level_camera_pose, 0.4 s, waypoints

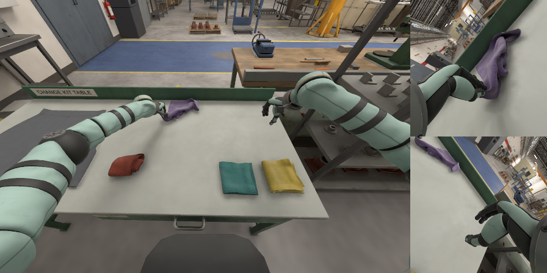R 253 366 415, 0 100 0, -17 0 98, 40, tips 13 13 104, 18 65 105, 4 66 105. L -229 499 589, 0 98 19, -6 19 -98, 0, tips 11 -36 104, 19 -42 106, 4 -35 103. Base. Head 0 42. Camera 752, 0 76 65, 100 0 0
R563591354500600500483500598040t500500500i500500500m500500500 L443625397500598519494519402000t500500500i500500500m500500500 B500500500 E500500

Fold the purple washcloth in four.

R563592354500600499483501598040 L443623396501598518494518402000t507465476i494528482m501508494 E499500
